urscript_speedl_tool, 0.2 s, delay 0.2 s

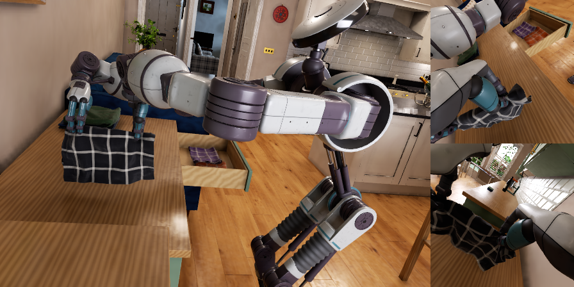R -401 399 1014, 3 96 -29, 14 -30 -95, 0, tips 24 53 153, 29 72 153, 4 61 154. L -211 401 1045, 4 98 -18, 16 -19 -97, 0, tips 21 -41 152, 30 -58 154, 10 -59 153. Base. Camera 1436, 5 35 93, 99 -15 0

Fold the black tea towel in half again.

speedl(in_tool([0.001, 0.145, 0.009, -0.28, 0.02, 0.01]), a=5) # right
rq_move(254) # right
set_thumb([0.000, 0.000, 0.000]) # right
set_index([0.000, 0.000, 0.000]) # right
set_middle([0.000, 0.000, 0.000]) # right
speedl(in_tool([0.002, 0.141, -0.007, -0.17, -0.01, 0.00]), a=5) # left
rq_move(255) # left
set_thumb([0.000, 0.000, 0.000]) # left
set_index([0.000, 0.000, 0.000]) # left
set_middle([0.000, 0.000, 0.000]) # left
set_base([0.000, 0.000, 0.00])
